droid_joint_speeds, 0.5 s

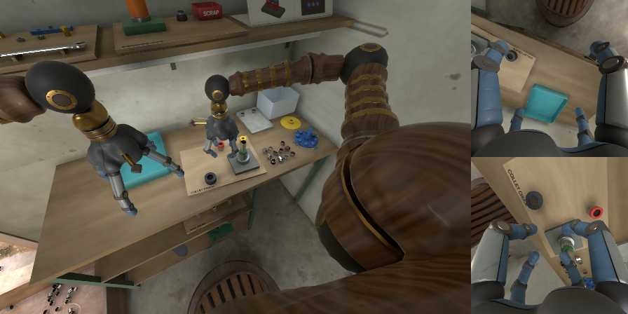R joints 54 98 -97 121 -87 80 -39, 580 -221 197, 0 -1 -100, 27 -96 0, 73, tips 0 -47 179, 46 0 179, 0 46 178, -47 0 178. L joints 43 103 -79 131 -74 86 -116, 483 80 327, 2 -6 -100, -91 42 -4, 195, tips 0 110 179, 110 0 179, 0 -110 179, -110 0 179. Torso joints 366. Camera 105 -36 756, 56 -29 -77, -46 -89 0

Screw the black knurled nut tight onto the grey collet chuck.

[-0.29, -0.16, -0.21, -0.02, -0.24, -0.10, -0.38, 0.62, 0.000, 0.000, 0.000, 0.000, 0.000, 0.000, 0.000, 0.000, 0.000, 0.000, 0.000, 0.000, 0.00, 0.00, 0.00, 0.00, 0.00, 0.00, 0.00, 0.00, 0.000, 0.000, 0.000, 0.000, 0.000, 0.000, 0.000, 0.000, 0.000, 0.000, 0.000, 0.000, 0.000]
